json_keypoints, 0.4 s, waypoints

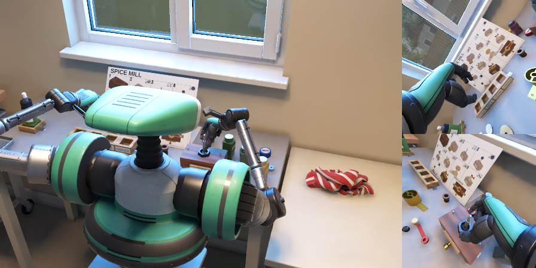R 537 16 136, -19 36 -91, 87 49 1, 37, tips 15 11 124, 15 82 126, 7 44 74, -10 40 66, -22 40 58. L 434 417 249, 40 19 -89, -89 30 -34, 36, tips 15 -22 124, 24 -72 126, 6 -72 125, -10 -40 66, -21 -39 60. Base. Camera -707 -373 1064, 79 25 -57, 31 -95 0
{"right": {"points": [559.8, -26.9, 245.8, 512.1, 1.9, 135.8, 561.8, 30.0, 136.5], "thumb": [15.4, 10.7, 124.2], "index": [15.3, 81.8, 125.7], "middle": [6.5, 43.7, 73.8], "ring": [-9.9, 40.4, 65.7], "little": [-21.9, 39.9, 57.9]}, "left": {"points": [385.4, 393.8, 356.2, 409.1, 425.4, 239.5, 458.6, 408.9, 258.3], "thumb": [14.9, -21.6, 124.2], "index": [23.8, -72.4, 125.8], "middle": [6.5, -71.8, 124.8], "ring": [-9.5, -40.2, 65.7], "little": [-21.4, -38.9, 59.6]}, "base": [0.0, 0.0, 0.000]}

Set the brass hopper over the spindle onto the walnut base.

{"right": {"points": [558.3, -26.8, 306.7, 511.0, 2.2, 196.7, 559.4, 29.8, 197.3], "thumb": [15.4, 11.6, 124.2], "index": [15.3, 81.7, 125.8], "middle": [6.5, 43.8, 74.0], "ring": [-9.9, 40.4, 66.1], "little": [-21.3, 38.8, 59.7]}, "left": {"points": [385.4, 393.8, 356.1, 409.1, 425.3, 239.4, 458.6, 408.9, 258.2], "thumb": [15.1, -22.1, 124.2], "index": [23.8, -71.8, 125.8], "ring": [-9.6, -40.2, 65.6], "little": [-21.0, -39.4, 59.2]}, "base": [-0.1, -0.1, 0.000]}
